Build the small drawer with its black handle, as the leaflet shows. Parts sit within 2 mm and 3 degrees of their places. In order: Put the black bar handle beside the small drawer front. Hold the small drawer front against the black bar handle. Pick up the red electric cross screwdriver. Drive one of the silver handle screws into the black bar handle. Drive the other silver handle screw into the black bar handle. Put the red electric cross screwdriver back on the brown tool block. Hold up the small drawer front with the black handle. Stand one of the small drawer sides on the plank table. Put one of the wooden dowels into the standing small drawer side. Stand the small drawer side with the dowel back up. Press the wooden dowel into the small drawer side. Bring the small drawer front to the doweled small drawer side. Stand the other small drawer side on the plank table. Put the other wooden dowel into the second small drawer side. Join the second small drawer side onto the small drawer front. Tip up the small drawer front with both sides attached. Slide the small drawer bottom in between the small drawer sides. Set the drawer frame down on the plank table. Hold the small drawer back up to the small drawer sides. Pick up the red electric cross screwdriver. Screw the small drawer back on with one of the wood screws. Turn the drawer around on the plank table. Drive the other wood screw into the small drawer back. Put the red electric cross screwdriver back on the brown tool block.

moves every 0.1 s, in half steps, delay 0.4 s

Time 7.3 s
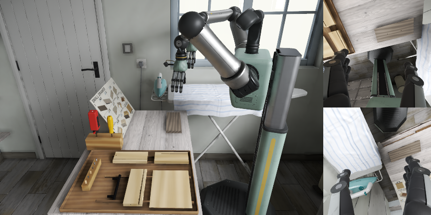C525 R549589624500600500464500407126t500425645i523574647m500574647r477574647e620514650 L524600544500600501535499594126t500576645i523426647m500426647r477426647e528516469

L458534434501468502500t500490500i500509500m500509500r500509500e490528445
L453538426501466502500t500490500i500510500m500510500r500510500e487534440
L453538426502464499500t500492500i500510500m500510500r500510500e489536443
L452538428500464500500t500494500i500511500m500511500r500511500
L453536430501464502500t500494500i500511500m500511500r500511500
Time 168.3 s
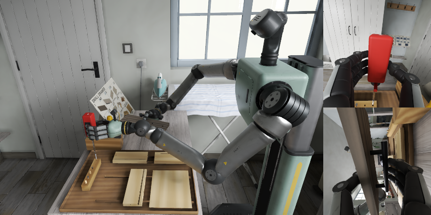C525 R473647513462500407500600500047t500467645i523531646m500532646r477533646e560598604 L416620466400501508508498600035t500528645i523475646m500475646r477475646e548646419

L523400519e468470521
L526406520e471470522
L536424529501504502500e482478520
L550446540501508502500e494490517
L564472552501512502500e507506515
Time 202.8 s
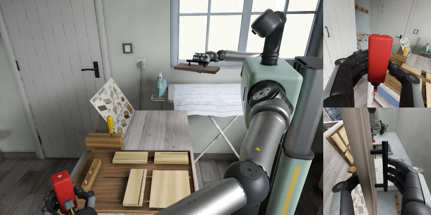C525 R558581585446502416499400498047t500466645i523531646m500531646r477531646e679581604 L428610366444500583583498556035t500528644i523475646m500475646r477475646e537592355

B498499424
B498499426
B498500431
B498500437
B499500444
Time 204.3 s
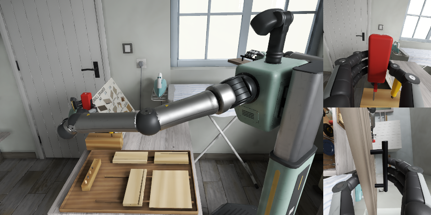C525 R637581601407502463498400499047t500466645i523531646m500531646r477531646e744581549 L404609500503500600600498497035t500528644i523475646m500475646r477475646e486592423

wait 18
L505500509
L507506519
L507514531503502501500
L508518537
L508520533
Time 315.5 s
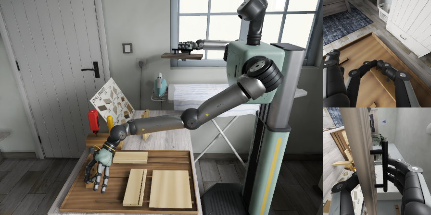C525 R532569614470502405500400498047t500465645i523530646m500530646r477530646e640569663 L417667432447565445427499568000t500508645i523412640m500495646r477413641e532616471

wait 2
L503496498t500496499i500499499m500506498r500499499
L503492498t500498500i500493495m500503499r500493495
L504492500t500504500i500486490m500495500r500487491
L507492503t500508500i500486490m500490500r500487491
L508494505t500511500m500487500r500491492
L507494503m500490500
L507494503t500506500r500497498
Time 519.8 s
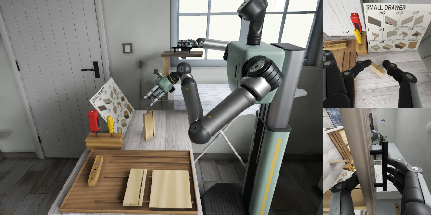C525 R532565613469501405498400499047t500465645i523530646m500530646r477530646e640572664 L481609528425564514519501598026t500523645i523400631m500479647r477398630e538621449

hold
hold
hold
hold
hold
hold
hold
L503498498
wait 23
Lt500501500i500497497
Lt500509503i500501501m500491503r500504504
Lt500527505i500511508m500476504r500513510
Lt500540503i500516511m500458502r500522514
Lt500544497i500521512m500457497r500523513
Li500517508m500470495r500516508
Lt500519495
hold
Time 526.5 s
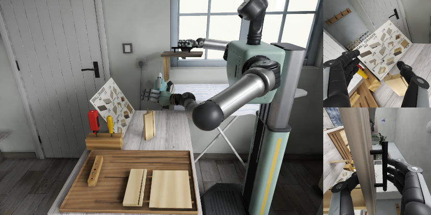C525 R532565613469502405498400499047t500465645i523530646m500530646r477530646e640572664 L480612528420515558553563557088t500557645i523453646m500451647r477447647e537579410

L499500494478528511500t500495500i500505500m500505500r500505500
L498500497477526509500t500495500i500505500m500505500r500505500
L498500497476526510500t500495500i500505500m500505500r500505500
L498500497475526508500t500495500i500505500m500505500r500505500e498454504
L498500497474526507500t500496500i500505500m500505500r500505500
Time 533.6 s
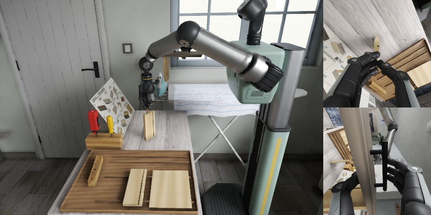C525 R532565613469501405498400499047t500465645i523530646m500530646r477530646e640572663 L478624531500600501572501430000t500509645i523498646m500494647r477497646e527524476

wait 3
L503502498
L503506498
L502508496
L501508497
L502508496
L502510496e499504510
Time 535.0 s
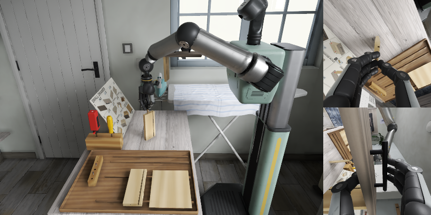C525 R532565613469501405498400499047t500465645i523530646m500530646r477530646e640571664 L478626531499600501572501431000t500509645i523498646m500496646r477497646e526525476

Lt500498498
L502510496m500499501
Rr500481495
hold
hold
Lt500498499
Lm500498502
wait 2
Lt500498499
hold
Lm500497502
L504508495
L504504495
L504500495t500499499
L502496496
L502492496
L503490498t500493497i500503499m500502499r500503498
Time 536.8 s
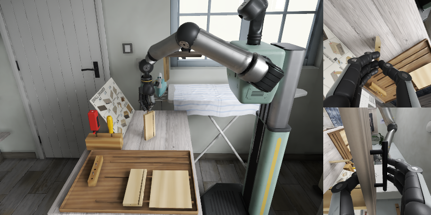C525 R532565613469502405498400499047t500465645i523530646m500530646r477530646e640572664 L478626531499600501572501431000t500511644i523498646m500496645r477497646e526526476

L503484498t500486494i500507497m500508497r500507497
L503476498t500482491i500509496m500510495r500509496
L502476499t500486492i500505497m500508496r500505497
L502484499t500501498i500491501m500498498r500491501
Lt500521503i500476504m500483500r500476504
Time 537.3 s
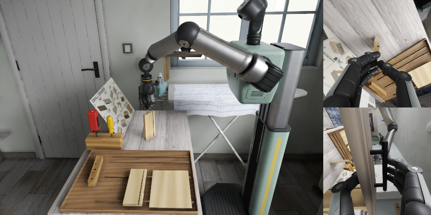C525 R532565613469502405498400499047t500465645i523530646m500530646r477530646e640572663 L478624531500600501572501430000t500507642i523500645m500494646r477500645e527524476

Lt500530504i500472504m500482501r500472504
L502500496i500478502m500480501r500478502
Lt500515502i500485501r500485501
Lm500494499
Lt500502500m500498500r500496500
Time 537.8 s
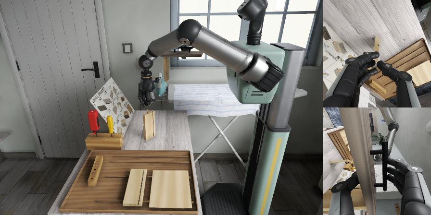C525 R532565613469502405498400499047t500465645i523530646m500530646r477530646e640572663 L478621531500600501572501430020t500518643i523486646m500480647r477486646e527523476

Lm500501500
Lt500499500m500501500
hold
hold
Lt500499500m500501500
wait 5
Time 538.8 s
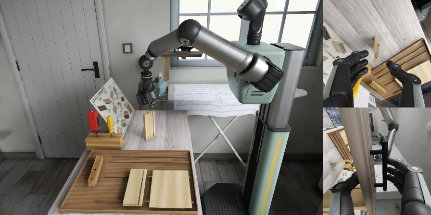C525 R532565613469502405498400499047t500465645i523530646m500530646r477530646e640572663 L478621531500600501572501430042t500531645i523471647m500471647r477471647e527523476

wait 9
L504510500
L505524504
L506542506502500499500
L506554506e486532515
L505552504500500500500
L504546502
L503532498e486534499
L502520496e488528496
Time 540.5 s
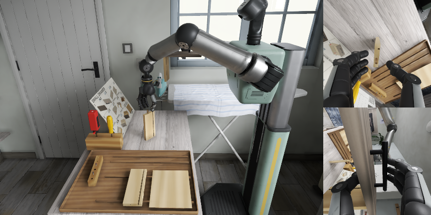C525 R532565613468502405498400499047t500465645i523530646m500530646r477530646e640572663 L478630532501600501572501431042t500531645i523471647m500471647r477471647e525528477

L502508496e494516501
hold
hold
Lt500498500i500502500m500502500r500502500
Lt500495500i500505500m500505500r500505500
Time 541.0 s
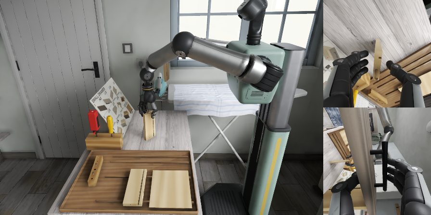C525 R532565613469502405498400499047t500465645i523530646m500530646r477530646e640572663 L478639533500600501572501431042t500531645i523471647m500471647r477471647e522534477

Li500505500
Lt500495500i500505500m500505500r500505500
Lt500495500i500505500m500505500r500505500
Lt500495500i500505500m500505500r500505500
Lt500495500i500505500m500505500r500505500
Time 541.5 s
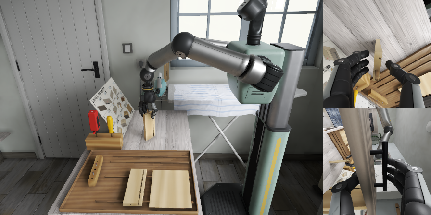C525 R532565613468502405498400499047t500465645i523530646m500530646r477530646e640572663 L478638533500600501572501431035t500528645i523475647m500475647r477475647e522535477

Lt500495500i500505500m500505500r500505500
Lt500495500i500505500m500505500r500505500
Lt500495500i500505500m500505500r500505500
Lt500495500i500506500m500505500r500505500
Lt500495500i500506500m500505500r500505500
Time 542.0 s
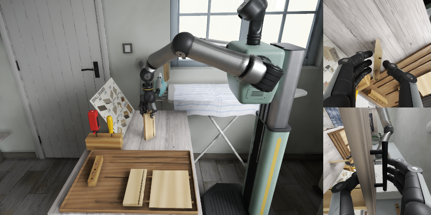C525 R532565613469502405498400499047t500465645i523530646m500530646r477530646e640572663 L478638533500600501572501431022t500521645i523482647m500482647r477482647e522535477

Lt500501500i500503500m500505500r500505500
Lt500497499i500502499m500501499r500501499
Lt500490496i500505498m500503498r500503498
Lt500484493i500507497m500505497r500505497
Lt500483492i500508496m500507497r500507497
Lt500484493i500509496r500508497
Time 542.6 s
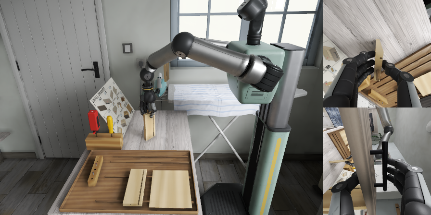C525 R532565613469502405498400499047t500465645i523530646m500530646r477530646e640572663 L478638533500600501572501431012t500518646i523488647m500488647r477488647e522534477

Lt500485494m500508497
hold
hold
hold
hold
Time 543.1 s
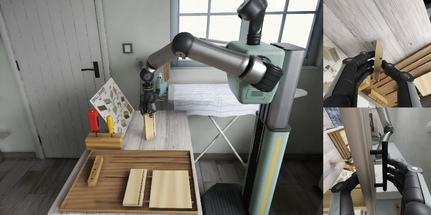C525 R532565613469502405498400499047t500465645i523530646m500530646r477530646e640572663 L478639533500600501572501431010t500515644i523488647m500488646r477487646e522535477

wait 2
L503490498
L503482498
L505478497500506500500
L510476494500514500500
L515480491500524500500
L520488490500530500500
L522492489500534500500
L522494489500536500500
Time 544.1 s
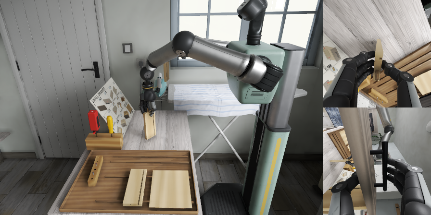C525 R532565613469502405498400499047t500465645i523530646m500530646r477530646e640572663 L479635533500600501570500428010t500515644i523488647m500488646r477487646e523532476

L524494490500536500500
L524494490499536498500e509482499
L522494489501536497500e510480501
L522494489502536499500e505490492
L524494490500536500500e499500487
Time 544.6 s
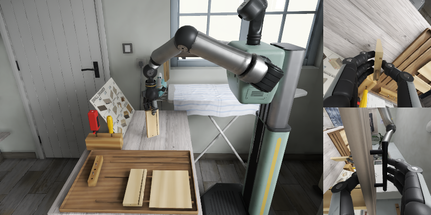C525 R532565613469501405498400499047t500465645i523530646m500530646r477530646e640572663 L484633531500600501544501410010t500515644i523488647m500488646r477487646e525527473

L524496490500536500500
L524496490500536500500
L523494488500536500500
L522494489500536500500
L524496490500536500500
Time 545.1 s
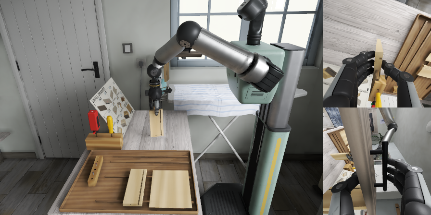C525 R532565613469502405498400499047t500465645i523530646m500530646r477530646e640572663 L490632529501600501511500401010t500515644i523488647m500488646r477487646e526524470

L524496490500536500500
L523496491499536498500
L524496490499536498500e499500491
L524496490500538500500
L523498488500538500500
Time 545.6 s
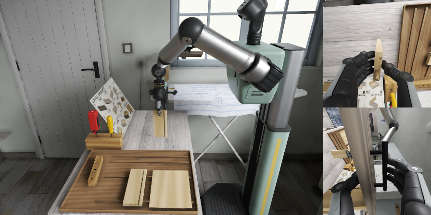C525 R532565613469501405498400499047t500465645i523530646m500530646r477530646e640572663 L496632526501600500476500403010t500515644i523488647m500488646r477487646e529520468

L522498489500536500500
L523498491502534499500
L524498490502536499500
L523498488500536500500
L522498489500536500500
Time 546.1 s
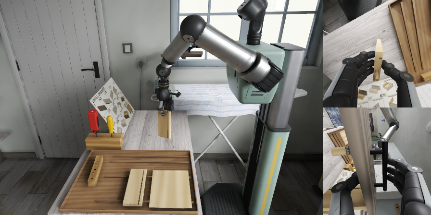C525 R532565613469502405498400499047t500465645i523530646m500530646r477530646e640572664 L502631524501600499443500418010t500515644i523488647m500488646r477487646e530518466

L523498491500536500500
L524500490500536500500e500502493
L524500490500536500500e498504489
L524500490500536500500
L522500489500536500500
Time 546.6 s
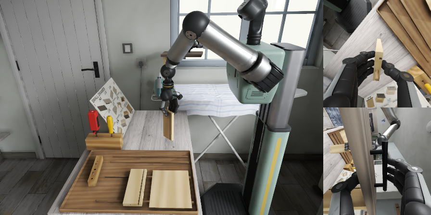C525 R532565613469502405498400499047t500465645i523530646m500530646r477530646e640572664 L507631522501600499418500442010t500515644i523488647m500488646r477487646e532515464

L523500488499536498500
L524500490500536500500
L524500490500538500500
L522500489500536500500
L523500491502536499500e508488505
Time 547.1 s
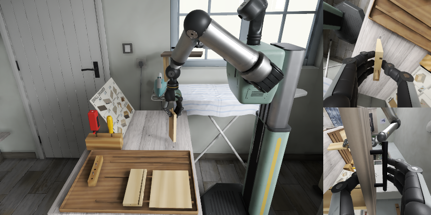C525 R532565613469502405498400499047t500465645i523530646m500530646r477530646e640572664 L513632520500600499404500473010t500515644i523488647m500488646r477487646e533514462

L524500490502536499500
L522502489500534500500
L520506490500532500500
L516506492500526500500
L513508495500516500500
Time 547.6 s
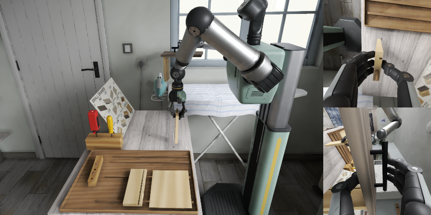C525 R532565613469502405498400499047t500465645i523530646m500530646r477530646e640571664 L519633518500600499400500509010t500515644i523488647m500488646r477487646e535511462

L507508496500508500500e492512498
Le491512496
hold
hold
L503498498
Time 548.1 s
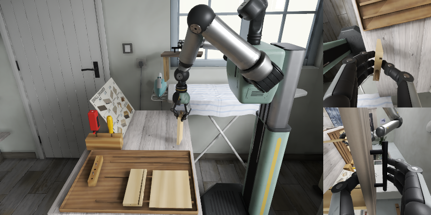C525 R532565613469502405498400499047t500465645i523530646m500530646r477530646e640571664 L523635516500600499405500532010t500515644i523488647m500488646r477487646e534511462

hold
hold
hold
hold
hold
hold
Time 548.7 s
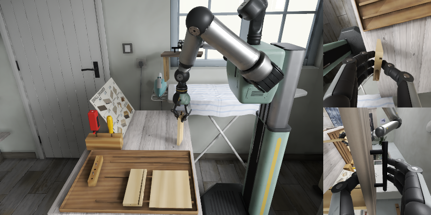C525 R532565613469502405498400499047t500465645i523530646m500530646r477530646e640571664 L523636516500600499405500532010t500515644i523488647m500488646r477487646e534512462

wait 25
L503504501502500499500
L503510501502500496500
L503510501
Rr500481494 L503508501501500497500
L502508499t500486494r500509496
L503506498
L503502498
hold
hold
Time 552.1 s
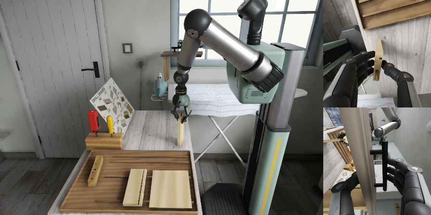C525 R532565613469502405498400499047t500465645i523530646m500530646r477530646e640571664 L523638517503600500405503532010t500515644i523488647m500488646r477487646e532515462

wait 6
Rr500482495
hold
hold
L503502498
L503504498e491514493
hold
L501504497
hold
hold
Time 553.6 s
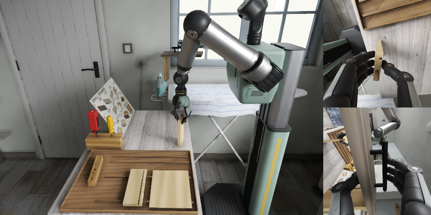C525 R532565613469502405498400499047t500465645i523530646m500530646r477530646e640571664 L523639517502600500405502532010t500515644i523488647m500488646r477488646e531516461

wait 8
Lt500491497i500506498m500505498r500505498
Lt500499500i500501500m500501500r500501500
Lt500501500i500499500m500499500r500499500
hold
Lt500500499i500499500m500499500r500499500
Lt500501500i500499500m500499500r500499500
Lt500504500i500496500m500496500r500496500
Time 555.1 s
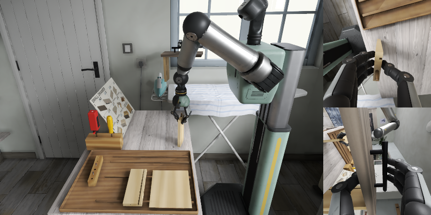C525 R532565613469502405498400499047t500465645i523530646m500530646r477530646e640572664 L523639517502600500405502532011t500516645i523488647m500487646r477487646e531516461

Lt500509500i500490500m500491500r500492500
Lt500511500i500489500m500489500r500490500
Lt500507500r500492500
hold
hold
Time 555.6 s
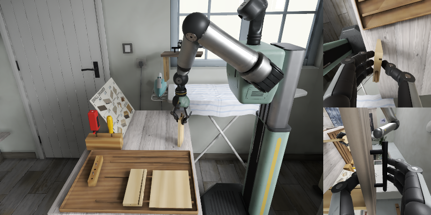C525 R532565613469502405498400499047t500465645i523530646m500530646r477530646e640572664 L523640517503600500405503532020t500521645i523483647m500483646r477483646e531517461

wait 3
Lr500499500
L502494499
L503482498
L503468498
L503456498
L502444499
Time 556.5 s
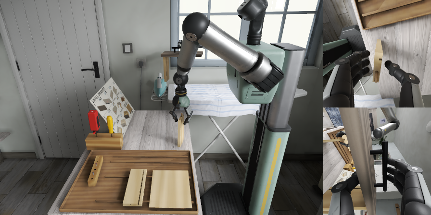C525 R532565613469502405498400499047t500465645i523530646m500530646r477530646e640572664 L523640517503600500405503532035t500528645i523475647m500474646r477474646e531516461

L501432497
L501430497e535462484
L502442499e531468489
Ri500480494 L502460499e519482493
Le508492498
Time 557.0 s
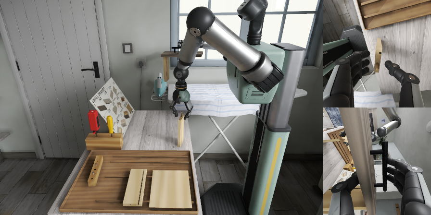C525 R532565613469501405498400499047t500465645i523530646m500530646r477530646e640572664 L523628517502600500405502532035t500528645i523475647m500474646r477474646e537509456

L501496497
Ri500481495
hold
hold
hold
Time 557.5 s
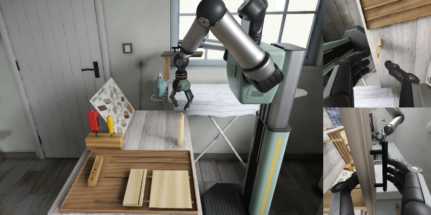C525 R532565613469501405498400499047t500465645i523530646m500530646r477530646e640572664 L523617517502600500405502532035t500528645i523475647m500474646r477474646e542504454

hold
hold
hold
hold
hold
hold
L503498498
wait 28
R500516488 L503496498501492502500t500497500i500504499m500503500r500503500
R497540479 L502492499501482502500t500494500i500506499m500507500r500506500
R493564469 L501486497500474500500t500491500i500505500m500504500r500509500
R489580462501502502500 L502484499500468500500t500496500i500504500m500505500r500504500
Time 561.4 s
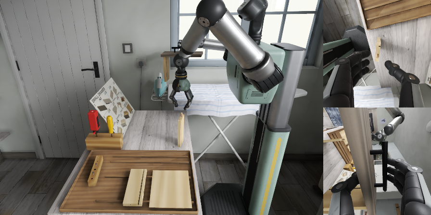C525 R532565613469502405498400499047t500465645i523530646m500530646r477530646e640572664 L523617517503600500405502532035t500528645i523475647m500474646r477474646e542504454

R489588458 L502482499498464501500t500496500i500504500m500505500r500504500
R490590460501502502500 L502482499498462501500t500497500i500504500r500503500
R490590460501502502500 L502482499501464502500t500493498i500503499m500503499r500504499e506494499
R490586460501504502500 L503484498501464502500t500500501i500500501m500501500r500501500e504494500
R490586457 L503482498498464501500t500498500i500501500m500501500r500501500e502498499
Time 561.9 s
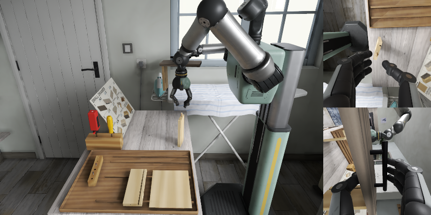C525 R528584605468502405498400499047t500465645i523530646m500530646r477530646e637570665 L523614517502600500400502507022t500521645i523481646m500481646r477481646e542504453

R488582453501502502500 L503484498498464501500t500490496i500506498m500506498r500505498e502500499
R482566443 L502482499500464500500t500498500i500501500m500501500r500500501
R478546432501502502500 L502482499500464500500t500502501m500499501r500499501
R472522419 L502484499501464502500
R468508407501502502500 L503482498501464502500
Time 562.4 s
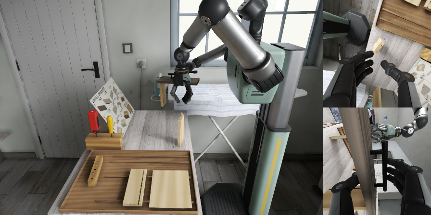C525 R524609594466501406499400499047t500465645i523530646m500530646r477530646e624569668 L523609517501600500404501472012t500515644i523485646m500485646r477485646e543503451

R467500403501504502500 L503482498498466501500
R467498403 L502482499498466501500
R467498403e406520484 L503482501500464500500e504496502
R467498403501502502500 L502484499501464502500
R467500403 L502484499501464502500
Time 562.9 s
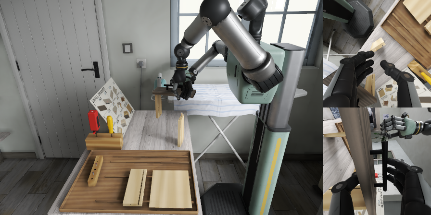C525 R516617571464502407500400499047t500465645i523530646m500530646r477530646e600570670 L523605517500600500419500441014t500517645i523484646m500484647r477484647e544503449

R467498403499502503500 L503482498500464500500
R468502407499502503500 L502482499500464500500
R470502415e417522454 L502482499499466503500
R476500433501502502500 L504486500501472502500
R487498454 L504490500500480500500
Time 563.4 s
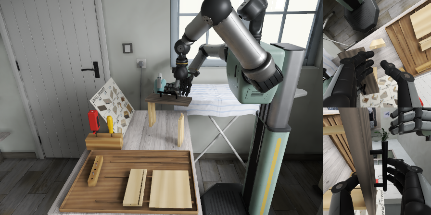C525 R506619545463501407500400498047t500465645i523530646m500530646r477530646e575577663 L523600518500600500444500417015t500517645i523484646m500484647r477484647e545502448

R496498477 L503494498500490500500
hold
R502494499 L503498498500500500500
hold
hold
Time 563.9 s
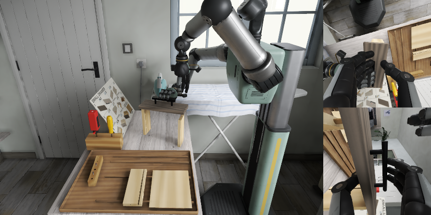C525 R500620529462502407500400498047t500465645i523530646m500530646r477530646e560582654 L523597518499600500465500406015t500517645i523484646m500484647r477484647e545502448

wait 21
Rr500482496
hold
hold
Rr500482495
hold
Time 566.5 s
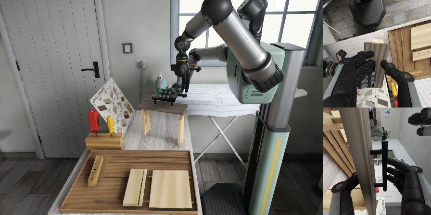C525 R500620529462501408500400498047t500465645i523530646m500530646r477530646e560581654 L523597518499600500465500406015t500517645i523484646m500484647r477484647e545502448

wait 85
R501502497
R501506497499502503500
R501508497
R502506499502500503500
R502504499
hold
hold
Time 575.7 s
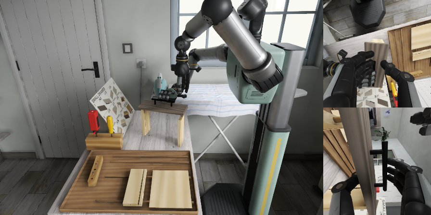C525 R500621529461501408501400499047t500465645i523530646m500530646r477530646e560583654 L523597518499600500465500406015t500517645i523484646m500484647r477484647e545502448

hold
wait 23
R503498498498500501500 L503508498
R503502498 L503516498
R503504498500502500500 L502526499e490510506
R502504499 L502536499e485514507
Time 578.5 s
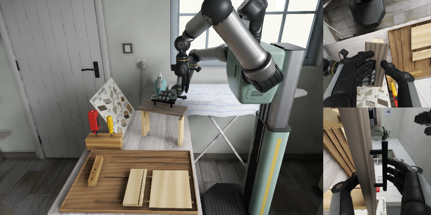C525 R499623529461501408502400498047t500465645i523530646m500530646r477530646e560583654 L523597518499600500465500406015t500517645i523484646m500484647r477484647e545502448

R502506499 L503538498e481518504
R503506498 L503536498e480518505
R503502498 L502536496e480518505
L502536496502500499500e481518504
L503530498
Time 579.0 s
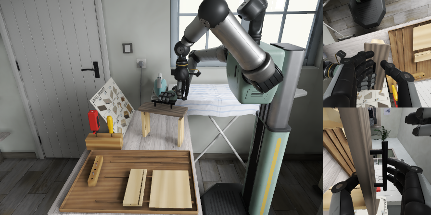C525 R499625530461501408501400498047t500465645i523530646m500530646r477530646e560584653 L523605518499600500465500406015t500517645i523484646m500484647r477484647e542505449

L503520498
L503510498
hold
hold
hold
